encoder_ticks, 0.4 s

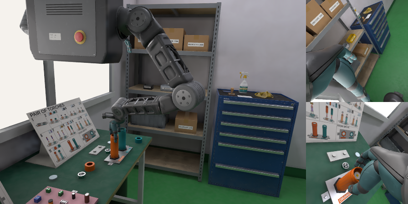R joints -12 44 -65 122 -22 -49 47, 187 -62 125, 1 -1 -100, 81 59 0, 54, tips 15 12 124, 24 81 125, 6 81 125, -10 40 66. L joints 62 -5 -6 74 19 -101 -18, 680 99 589, 0 1 -100, -82 58 0, 96, tips 15 12 123, 21 -106 124, 4 -106 125, -13 -107 122. Torso joints 555. Base. Camera -742 -505 563, 94 24 -22, 26 -97 4
1908,2543,1307,3434,1794,1490,2588,54,15,12,124,24,81,125,6,81,125,-10,40,66,2755,1993,1974,2884,2268,900,1848,96,15,12,123,21,-106,124,4,-106,125,-13,-107,122,555,0,0,2048

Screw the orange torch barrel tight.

2254,2635,1059,3411,2265,1672,2094,54,15,12,124,24,81,125,6,82,125,-10,40,66,2755,1993,1975,2884,2268,900,1848,96,15,12,123,21,-106,124,4,-106,125,-13,-107,122,555,0,0,2048
